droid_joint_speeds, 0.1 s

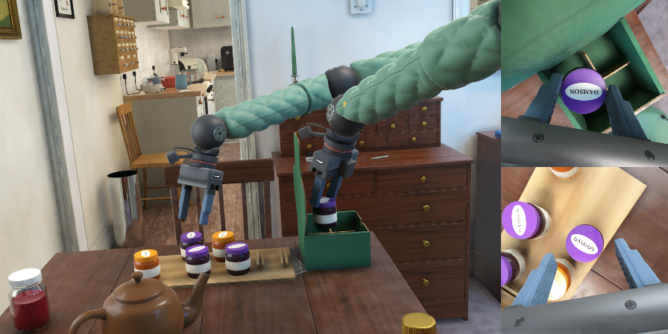R joints 77 7 -86 55 78 -63 0, 1018 123 112, 23 26 -94, 74 -67 0, 68. L joints 99 51 -117 120 73 -52 32, 707 171 157, 26 -24 -94, -67 -74 0, 52. Torso joints 703. Base. Camera 803 1382 519, 5 -97 -23, -100 -4 -7

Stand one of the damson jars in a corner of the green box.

[-0.05, -0.09, 0.00, -0.18, 0.01, 0.07, -0.09, 0.38, -0.03, -0.11, -0.17, -0.13, -0.10, 0.18, 0.05, 0.61, -0.029, 0.000, 0.000, 0.00]
